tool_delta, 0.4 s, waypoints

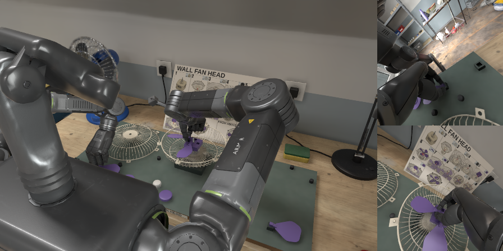R -6 576 799, -4 100 5, 46 -3 89, 0, tips 15 38 124, 16 57 125, 7 45 63, -10 43 56, -22 42 51. L -331 667 752, -2 100 -5, 39 5 92, 0, tips 15 -36 124, 16 -57 125, 6 -44 71, -10 -40 62, -21 -39 56. Base. Camera 714, 0 55 83, 100 1 0

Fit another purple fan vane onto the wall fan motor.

R500500502500500499500t501514495i502486494m500500500r500500500l500500501 L500500481500500500501t501489496i502513495m500500496r500499497l500499497
